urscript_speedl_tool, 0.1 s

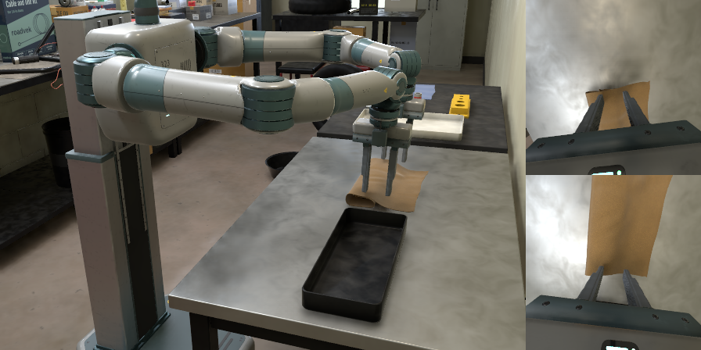R 265 536 1233, -3 100 1, 93 4 -38, 46. L 358 536 1463, -4 100 1, 93 4 -37, 46. Base. Camera 584, -1 37 93, 100 2 0

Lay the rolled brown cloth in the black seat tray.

speedl(in_tool([-0.006, 0.006, 0.079, 0.00, 0.00, 0.00]), a=5) # right
rq_move(164) # right
speedl(in_tool([-0.002, -0.004, 0.083, 0.00, 0.00, 0.00]), a=5) # left
rq_move(164) # left
set_base([0.000, 0.000, 0.00])
